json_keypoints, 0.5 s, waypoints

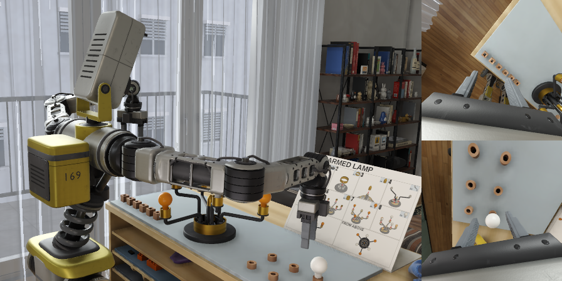R 413 -490 126, -1 1 -100, 93 36 -1, 60. L 391 349 268, 0 1 -100, 43 -90 0, 60. Base. Camera -585 -1176 613, 66 73 -18, 74 -67 3
{"right": {"points": [414.2, -491.4, 246.3, 376.0, -504.8, 126.5, 450.2, -475.9, 126.1]}, "left": {"points": [390.5, 348.6, 387.5, 408.0, 313.1, 267.4, 373.4, 385.3, 267.7]}, "base": [0.0, 0.0, 0.000]}

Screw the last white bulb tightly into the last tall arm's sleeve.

{"right": {"points": [421.3, -528.1, 226.3, 386.0, -547.8, 106.5, 455.1, -508.3, 106.1]}, "left": {"points": [390.0, 349.0, 387.5, 407.5, 313.4, 267.3, 374.0, 386.2, 267.6]}, "base": [0.0, -0.1, 0.000]}
